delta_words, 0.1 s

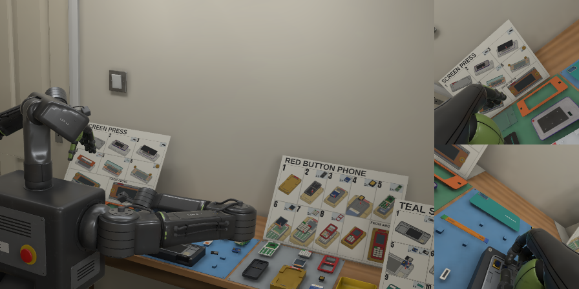R -135 704 1483, 1 99 14, 48 -13 87, 0, tips 18 35 107, 19 56 108, 7 44 66, -10 41 60, -22 40 54. L -432 480 1651, 0 100 0, -41 0 -91, 96, tips 15 12 123, 21 -106 124, 4 -106 125, -13 -107 122, -28 -104 102. Base. Camera 726, 1 25 97, 100 -6 0

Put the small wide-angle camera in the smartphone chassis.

R right 0 open 4t500498500i500503500m500500500r500500500l500500500 L right 0 tipaway 0 B500500500
